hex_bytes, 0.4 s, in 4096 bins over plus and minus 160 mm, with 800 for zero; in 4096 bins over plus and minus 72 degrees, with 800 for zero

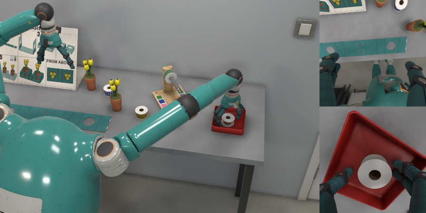R 278 1249 1316, 0 100 0, -94 0 -35, 78, tips 0 -48 145, 12 47 147, -12 47 146. L -457 983 1397, 0 100 0, 95 0 -32, 126, tips 0 75 145, 12 -74 147, -12 -74 147. Base. Camera 1272, -1 66 75, 100 2 0

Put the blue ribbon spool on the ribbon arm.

7FD8055F67FF7D37F25F6800800800800800800800800800800800800800800800000800800800800800800800800800800800800
